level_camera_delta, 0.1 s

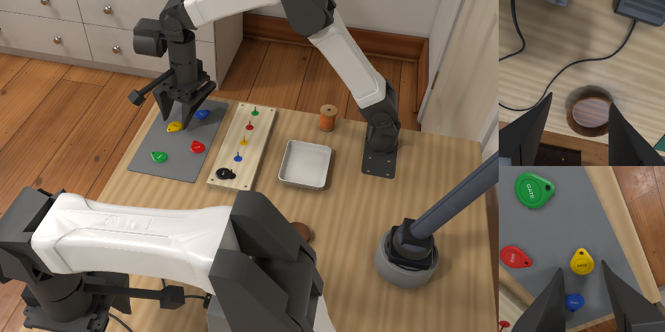R -161 744 826, -2 100 0, -84 -2 53, 51. L -176 653 287, -1 100 3, -18 3 -98, 75. Camera 767, 1 73 68, 100 -1 0

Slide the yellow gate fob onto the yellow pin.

R502507500500499498500
